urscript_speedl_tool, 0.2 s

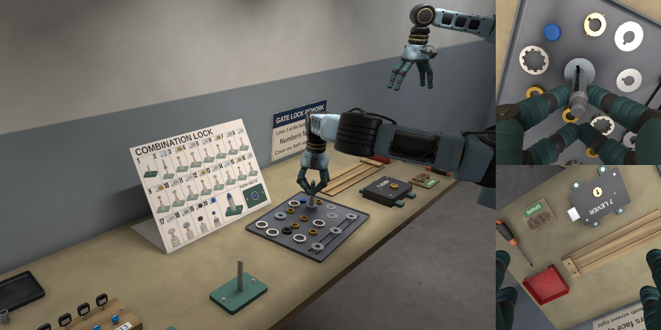R 553 281 1379, 0 100 0, -95 0 -30, 112, tips 19 -66 131, 19 66 131, -19 66 131, -19 -66 131. L 213 572 1156, 0 100 0, 96 0 -28, 8, tips 19 12 130, 19 -12 130, -19 -6 128, -19 6 128. Base. Camera 660, 1 39 92, 100 -2 0

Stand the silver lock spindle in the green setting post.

speedl(in_tool([0.000, 0.000, 0.000, 0.00, 0.00, 0.00]), a=5) # right
rq_move(0) # right
set_thumb([0.000, 0.000, 0.000]) # right
set_index([0.000, 0.000, 0.000]) # right
set_middle([0.000, 0.000, 0.000]) # right
set_ring([0.000, 0.000, 0.000]) # right
speedl(in_tool([-0.072, -0.024, -0.110, 0.00, 0.00, -0.70]), a=5) # left
rq_move(255) # left
set_thumb([0.000, 0.000, 0.000]) # left
set_index([0.000, 0.000, 0.000]) # left
set_middle([0.000, 0.000, 0.000]) # left
set_ring([0.000, 0.000, 0.000]) # left
set_base([0.000, 0.000, 0.00])
